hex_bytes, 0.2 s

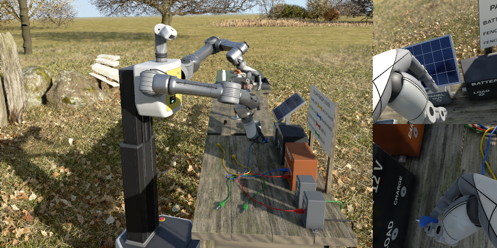R 425 702 1943, 64 64 44, -13 65 -75, 1, tips 17 40 134, 18 65 135, 7 49 67, -11 47 60. L 394 440 2110, 5 97 -24, -98 0 -20, 17, tips 15 -27 134, 16 -74 135, 7 -47 80, -11 -44 71. Base. Camera 812, -1 29 96, 100 2 0

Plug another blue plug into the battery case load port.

7AC74F98D8887DC83DFF7800800800800800800800800800800800800800800800800800800D65800800800800800800800800800800800800800800800
